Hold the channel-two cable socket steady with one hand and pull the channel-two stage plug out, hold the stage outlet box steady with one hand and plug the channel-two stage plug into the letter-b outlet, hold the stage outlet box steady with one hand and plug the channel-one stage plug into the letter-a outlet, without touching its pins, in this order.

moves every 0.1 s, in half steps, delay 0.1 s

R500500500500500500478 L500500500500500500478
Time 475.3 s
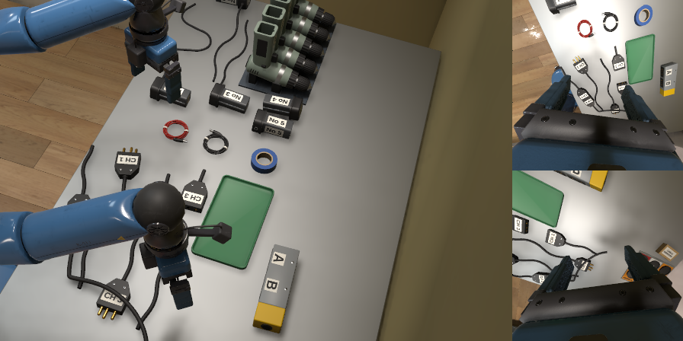C554 R485764380510599503529500404094e403732378 L468746477505600500573497432094e390712472

R495500513502494492500 L488506491495494497500
R488498534504482482500 L470514479484486488500
R480498549506476477500 L458520470479480485500
R477496552506474475500 L452522466475480486500
R476498550506474475500 L452524466474480490500
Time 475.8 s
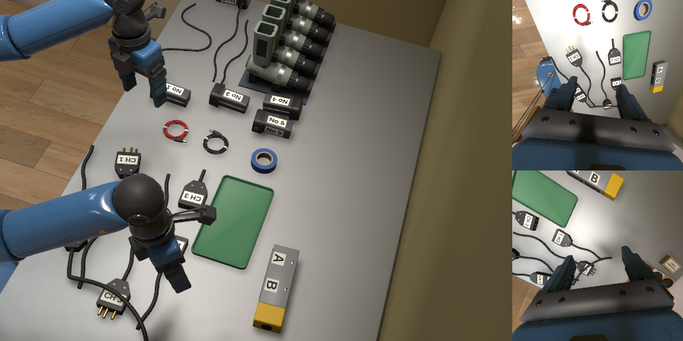C554 R481764390524597509544497410072e392733378 L460750471515598487580480443072e377721472

R476498550507474477500 L454524467473482494500
R474500549507472477500 L455524465469482499500
R472500551507472477500 L455524465470484505500
R465498551509470480500 L452522466471484508500
R461496550508470481500 L452520468473484512500
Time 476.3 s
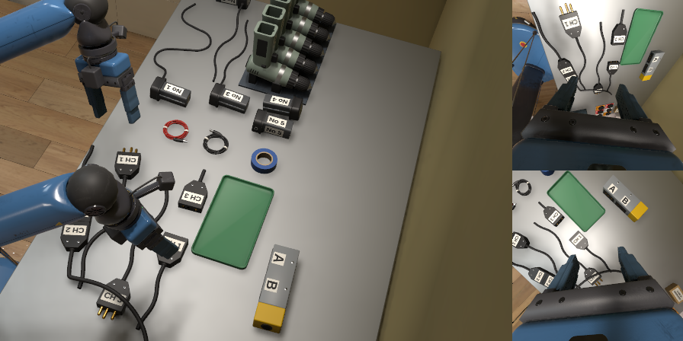C554 R473764404540589524565491424072e374731374 L448756461519591464588468465072e361728472

R455498551508468483500 L454520471474486516500
R451500552508468485500 L455518471475486521500
R447500551507466489500 L457518471478486524500
R443500550506464493500 L461518474480486524500
R438500547504464499500 L461518474482486525500
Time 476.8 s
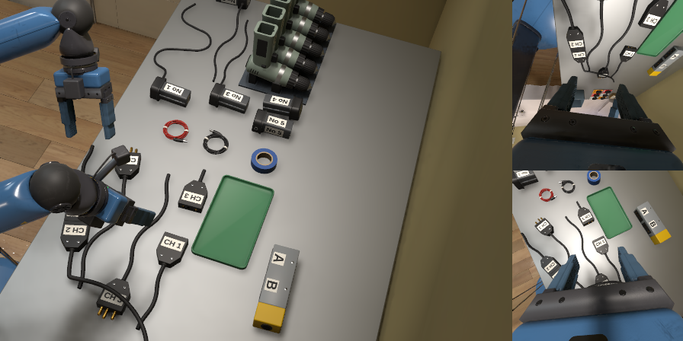C554 R459763418540582542584486448072e361727368 L435762453509584446597480485072e353730472

R432500546503464503500 L460516476482486525500
R429502541501464506500 L463528475484486525500
R428504534496466509500 L468546470489486522500
R428502528493466513500 L479540477492492515500
R427502524490466516500 L492518490
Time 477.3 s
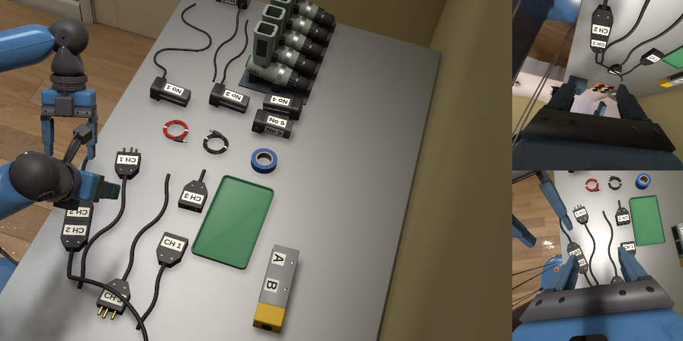C554 R439764428519584550597491479072e359726361 L426770446499577436600499498072e348731471

R433516523490470516500
R440538521489474514500 L502500500500500500500
R458536515492482508500
R482516506497492503500
hold
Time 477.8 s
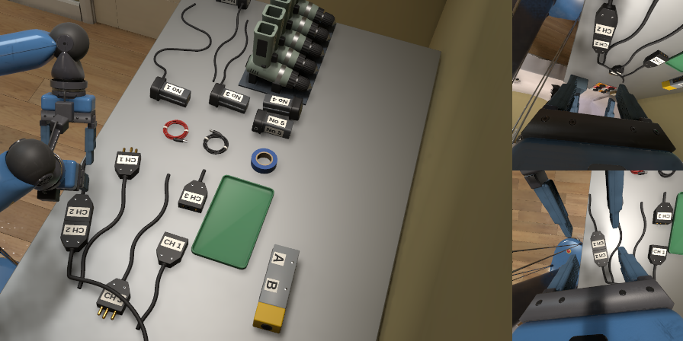C554 R426770432501589545600499499072e363726356 L427771446499577436600500498072e348731471

hold
hold
R500502500 L500504500
R500514500e500514500 L500514500e500514500
R500528500e500530502 L500526500e500530500
R500538500e500540502 L500538500e500540500
